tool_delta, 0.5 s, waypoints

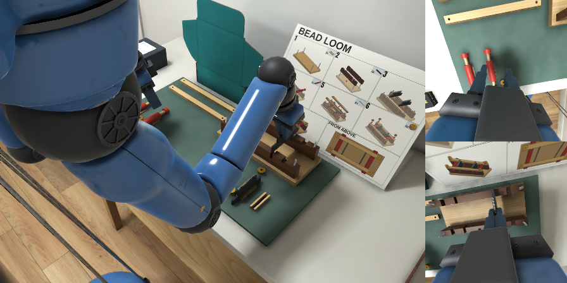R 181 623 680, 24 94 24, 71 0 -70, 5. L -180 632 835, 26 96 13, 42 1 -91, 40. Base. Camera 734, -1 69 72, 100 1 0

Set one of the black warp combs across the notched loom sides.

R500500500500500500495 L444433499512507463500 B500500500
